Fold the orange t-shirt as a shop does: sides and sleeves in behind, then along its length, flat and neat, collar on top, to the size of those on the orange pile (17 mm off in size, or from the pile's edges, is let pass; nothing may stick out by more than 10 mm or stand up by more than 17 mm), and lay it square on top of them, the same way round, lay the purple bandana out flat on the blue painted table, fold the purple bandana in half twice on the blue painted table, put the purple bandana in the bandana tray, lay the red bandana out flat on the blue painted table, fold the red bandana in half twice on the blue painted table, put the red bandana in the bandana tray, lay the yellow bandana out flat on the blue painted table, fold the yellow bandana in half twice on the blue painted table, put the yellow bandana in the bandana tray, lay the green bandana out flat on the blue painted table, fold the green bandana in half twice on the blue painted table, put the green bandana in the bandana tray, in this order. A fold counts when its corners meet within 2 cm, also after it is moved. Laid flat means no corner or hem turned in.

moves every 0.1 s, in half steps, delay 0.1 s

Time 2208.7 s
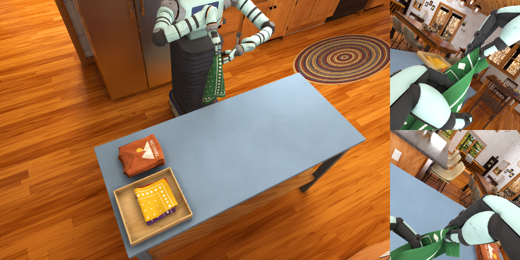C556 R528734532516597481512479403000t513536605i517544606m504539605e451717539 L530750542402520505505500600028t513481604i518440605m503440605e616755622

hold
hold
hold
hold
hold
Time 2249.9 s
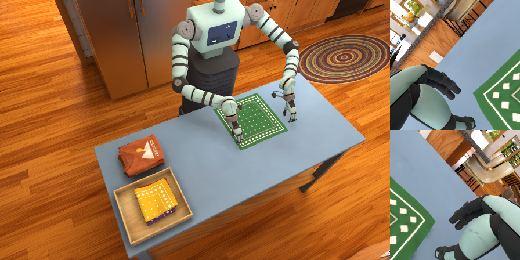C556 R555803442504600494543493410039t512513604i518566605m503565605e476761498 L634803478503600491459510591040t513487604i518435605m503434606e644755576

R461476557487490494500 L478476567487510496500
R461478557487490494500e430500517 L476478569487510496500
R461480559489488493500 L476478569487510496500
R461480559489488493500 L476478567489510495500e523492558
R463480557491490493500 L478480565490508497500e519490554
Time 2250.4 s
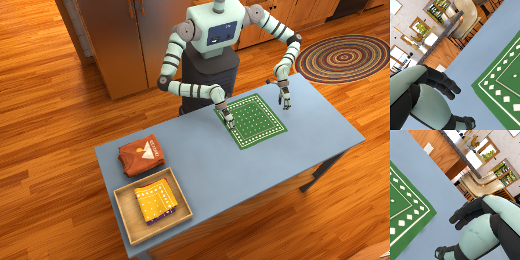C556 R545796457511598482551479417039t512513604i518566605m503565605e455763503 L628797496507597477469524592040t513487604i518435605m503434606e653756594

R464482553491492495500 L479482561492508497500
R468484548491492495500 L481484555494508497500
R473488542493494495500 L484486546494506497500
R478490535494494497500 L487488540494504499500
R485492524496496499500 L491492527496502499500
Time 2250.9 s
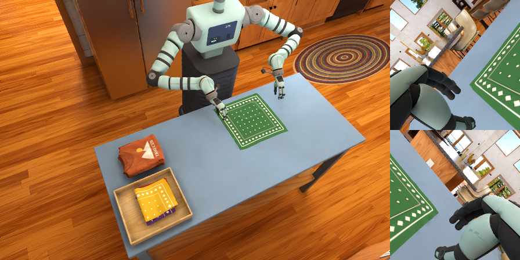C556 R536792470519595475556468423039t512513604i518566605m503565605e441762510 L623792512508595469476532592040t513487604i518435605m503434606e657754608

R490494515498498498500 L494494517498502498500
R495496507
hold
L500498502
hold
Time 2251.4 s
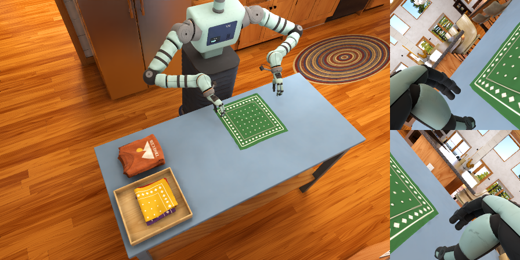C556 R534791474520594473557466425039t512513604i518566605m503565605e437762512 L622791516508594467478534591040t513487604i518435605m503434606e658753612

hold
hold
L498498500
R500498500 L500498498
L500498498
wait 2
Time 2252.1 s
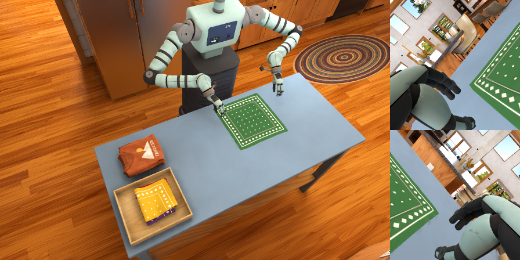C556 R534791474520594473557466425039t512513604i518566605m503565605e437762512 L622792515508594467478534591040t513487604i518435605m503434606e658754612

R499498504 L496498502
R501502508 L494502503498500500500
R503506512498500498500 L489506505
R506508515496498497500 L485508506496500499500
R506512519496498497500 L481510506494502499500
R509516523496498497500 L477514507494502499500
